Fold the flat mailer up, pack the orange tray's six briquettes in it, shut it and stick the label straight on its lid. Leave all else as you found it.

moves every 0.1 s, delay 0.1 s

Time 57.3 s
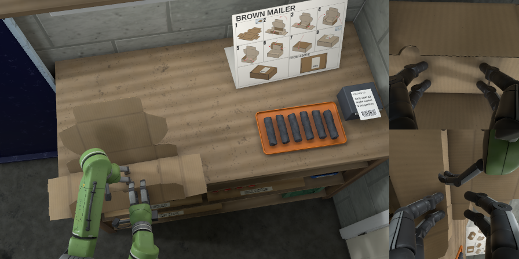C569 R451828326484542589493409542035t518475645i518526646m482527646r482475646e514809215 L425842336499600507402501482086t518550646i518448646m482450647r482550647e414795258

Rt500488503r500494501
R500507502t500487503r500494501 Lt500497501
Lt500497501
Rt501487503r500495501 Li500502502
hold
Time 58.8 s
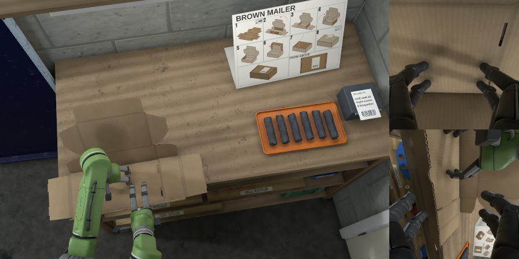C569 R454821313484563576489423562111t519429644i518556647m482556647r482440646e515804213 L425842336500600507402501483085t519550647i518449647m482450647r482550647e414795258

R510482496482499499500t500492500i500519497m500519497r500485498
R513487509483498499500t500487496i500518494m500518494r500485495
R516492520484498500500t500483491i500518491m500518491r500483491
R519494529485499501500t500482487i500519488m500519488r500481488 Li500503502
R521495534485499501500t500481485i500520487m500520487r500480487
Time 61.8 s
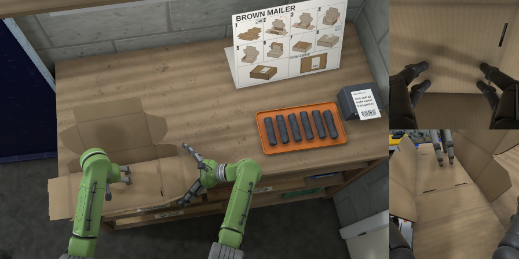C569 R484839343412547508509500600126t519398627i518602629m482602629r482398629e518792265 L425842336500600507402501482085t518550647i518449646m482450647r482550647e414795258

R490501518500493499500
R489500507500488499500t499502501
R487499501501485499500e498488528 Le501506494
R488500498501485499500e497492525 Le500505494
R491500498500488499500
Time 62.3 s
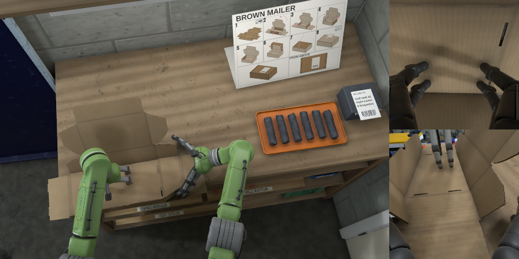C569 R478839348412547491490499599126t518399627i518602629m482602629r482398629e518785282 L425842336500600507402501483086t519551646i518449646m482450647r482550647e414795258

R495500499 Lt499494501
R498500500500498500500t500501500 Li500503502
hold
hold
hold
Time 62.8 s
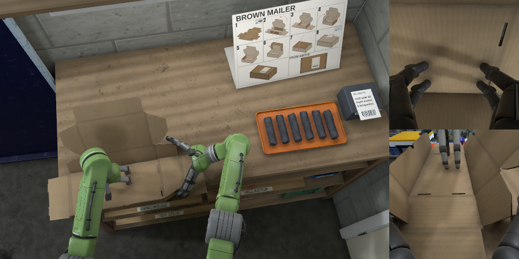C569 R477839347413547484482499598126t518400627i518602629m482602629r482398629e517783287 L425842336500600506402501483085t519550647i518449646m482450647r482550647e414794258

hold
Rt501499500 Lt499495501
R498501502
R498502502
Rt500499500
hold
Li500504502
hold
hold
Rt499501501
Rt499502501
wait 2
R498500499i500495503m500495503r500505503
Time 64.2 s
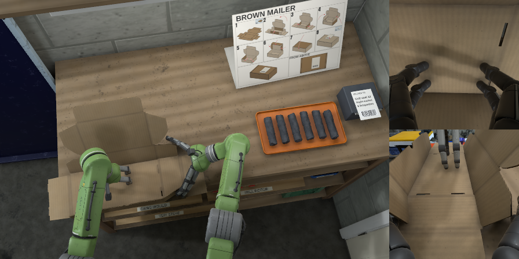C569 R477839348413547484482500598126t518399627i518602629m482602629r482398629e517783288 L425842336500600506402501482085t518551647i518449647m482450647r482550647e414794258

R497499497i500489507m500489507r500511507e498505493
R498498496t501500500i500488508m500487508r500513509e498505493
R500498497i500488508m500488508r500513509e500503494
R502499497i500503498m500490507r500511507e501502496
R502499497m500488508r500496497e501502496 Lt499495500
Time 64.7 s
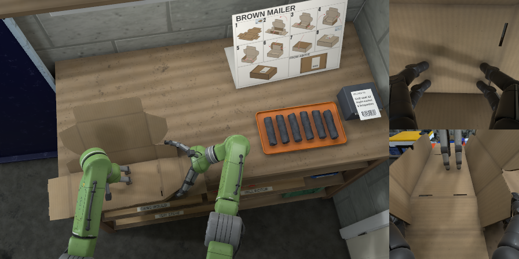C569 R477839346413547484482499598126t519399627i518591636m482588638r482410637e517784285 L425842336500600506402501482085t518551647i518449647m482450647r482550647e414794258

R502499497t499500500m500487508e501502496
R502499497m500486506 Li500503501
R501499497m500486503
R500499497t500506505i500493505m500492503r500506504
R500499497i500492505m500497501r500507504
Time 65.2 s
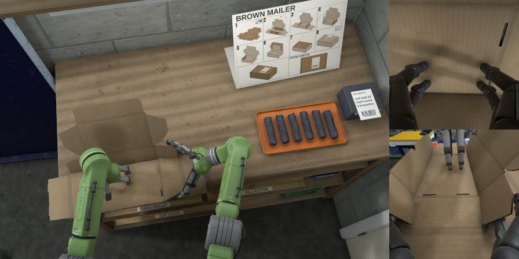C569 R478838344413547484482499598126t518400628i518596633m482569647r482406634e517785283 L425842336500600506402501482085t518551646i518449646m482450647r482550647e414794257

R500499497t501509506i500490506m500497502r500510505
R500500497t501506504i500493503m500493502r500508503 Lt499495501
R500500496t500506504i500494503m500492502r500507504
R500500497i500495502m500491502r500506503
R500500497i500492503r500506503
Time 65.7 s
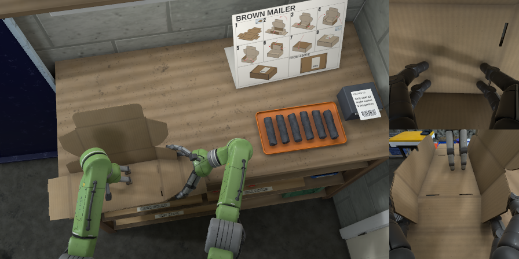C569 R478837343413547484482499598126t519408634i518586638m482565649r482418640e517786281 L425842336500600506402501482085t518551646i518449646m482450647r482550647e414794257

R499500496t500504502i500491504m500491501r500507503
R499500496t500506504i500491504m500489501r500508503
R498500496t500510506i500488506m500486500r500512505
R498501497t500515509i500483508m500482499r500517507 Li500503502
R498501498t500515508i500481508m500483498r500518507
